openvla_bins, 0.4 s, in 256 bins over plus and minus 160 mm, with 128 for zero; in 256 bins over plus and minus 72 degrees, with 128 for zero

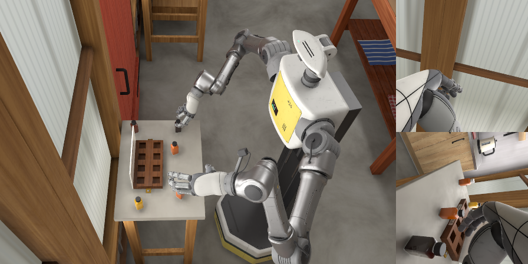R -94 -69 1886, -70 42 58, 2 82 -57, 64, tips 12 11 134, 26 91 135, 6 92 135, -11 43 72. L -24 118 1167, -41 -18 89, 90 -27 35, 104, tips 9 10 133, 25 -112 135, 7 -113 135, -11 -113 131. Camera 1640, 5 -56 -82

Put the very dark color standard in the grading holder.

134 128 136 128 128 128 124 128 130 128 128 125 128 128 125 128 128 128 128 128 128 128 128 128 128 255 128 128 128 128 128 128 128 128 128 128 128 128
